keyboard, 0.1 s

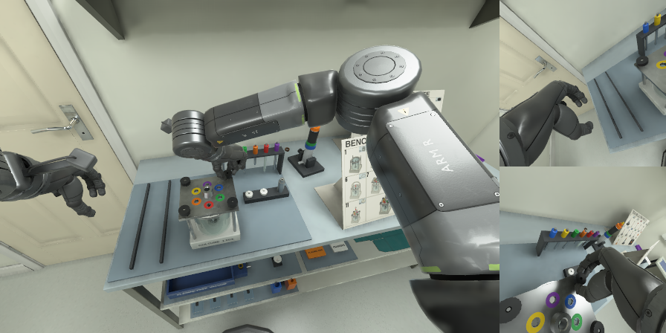R -61 405 405, -1 100 0, 57 0 82, 19, tips 14 30 124, 24 64 125, 6 63 125, -10 41 58, -21 40 53. L -335 348 260, 0 100 0, 30 1 -95, 40, tips 15 -19 124, 24 -74 126, 6 -74 125, -10 -40 66, -21 -39 59. Base. Head -13 41. Camera 1404, 1 68 73, 100 -1 0

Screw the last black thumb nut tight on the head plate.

R> e7 x15 ring 0 1 -1 little 0 1 -2 L> x1
